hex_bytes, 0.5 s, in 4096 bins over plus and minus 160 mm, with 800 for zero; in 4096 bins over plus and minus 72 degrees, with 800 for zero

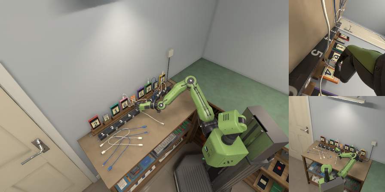R -91 950 842, -66 20 72, -75 -7 -66, 0, tips 16 38 107, 19 51 108, 7 45 63, -10 43 56. Base. Camera 1041, -2 72 70, 100 3 0

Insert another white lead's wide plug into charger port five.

82D7FA81A8078047FCFFF8058147ED8037F37EC800800800800800800800800800
